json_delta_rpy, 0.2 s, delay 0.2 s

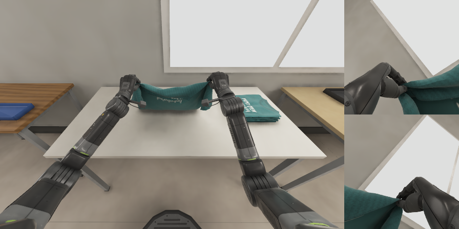R 675 -201 1125, 88 10 -46, 46 5 89, 0, tips 16 39 125, 22 51 126, 4 49 125, -12 47 122, -28 49 109. L 692 190 1102, 88 -11 -47, -47 5 -88, 0, tips 15 -38 125, 21 -52 126, 4 -54 126, -13 -47 122, -28 -49 109. Base. Head 0 42. Camera 85 0 1430, 73 0 -68, 0 -100 0

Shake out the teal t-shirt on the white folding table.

{"right": {"position": {"x": -19.0, "y": 0.6, "z": -16.7}, "rotation": {"roll": 0.1, "pitch": 1.5, "yaw": -0.8}}, "left": {"position": {"x": -17.5, "y": 0.4, "z": -15.2}, "rotation": {"roll": 0.2, "pitch": 1.3, "yaw": 0.8}}}
